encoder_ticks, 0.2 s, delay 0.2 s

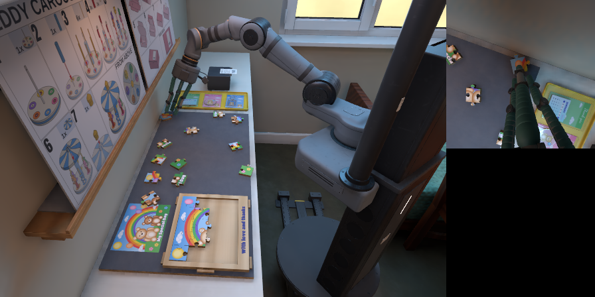R joints -3 -24 52 58 9 67 -119, 655 361 42, 4 45 -89, 90 37 22, 27. Torso joints 581. Base. Camera -301 779 633, 64 -46 -61, -58 -82 1
2010,1778,2645,2712,2147,2813,699,27,581,0,0,2048

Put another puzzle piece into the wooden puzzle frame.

2010,1775,2647,2718,2152,2800,708,27,581,0,0,2048
